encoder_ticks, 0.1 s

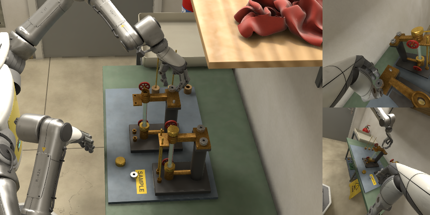R joints 44 89 15 131 -63 93 -153, 312 -260 298, 0 0 -100, 79 61 0, 104, tips 9 -10 133, 25 112 135, 7 113 135, -11 113 131. L joints 123 56 -104 104 97 -47 48, 684 75 266, -1 0 -100, -89 45 1, 33, tips 15 -26 134, 26 -75 136, 7 -76 136, -11 -44 71. Torso joints 627. Base. Camera 386 -1307 1472, 14 72 -68, 99 -14 5
2543,3061,2214,3543,1331,3106,309,104,9,-10,133,25,112,135,7,113,135,-11,113,131,3442,2689,863,3234,3152,1508,2591,33,15,-26,134,26,-75,136,7,-76,136,-11,-44,71,627,0,0,2048

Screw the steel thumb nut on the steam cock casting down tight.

2543,3061,2214,3542,1330,3107,308,104,9,-10,133,25,112,135,7,113,135,-11,113,131,3513,2635,779,3260,3059,1422,2952,33,15,-26,134,26,-75,136,7,-76,136,-11,-43,71,627,0,0,2048
